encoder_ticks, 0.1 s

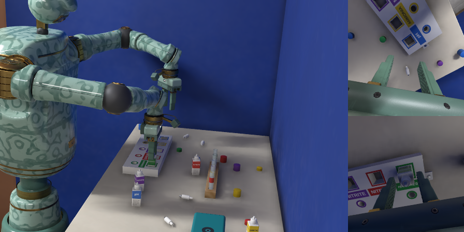R joints 90 -1 -103 81 113 -90 109, 430 66 72, 0 1 -100, 1 -100 -1, 40. L joints 107 66 -106 109 124 -101 114, 440 343 176, 0 0 -100, -65 76 0, 46. Torso joints 369. Base. Camera 703 -1470 731, -12 94 -31, 99 15 5
3069,2039,873,2965,3332,1023,3284,40,3270,2794,846,3287,3461,898,3350,46,369,0,0,2048

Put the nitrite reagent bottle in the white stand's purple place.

3138,2060,896,3004,3408,982,3316,40,3264,2765,847,3302,3455,908,3372,46,369,0,0,2048
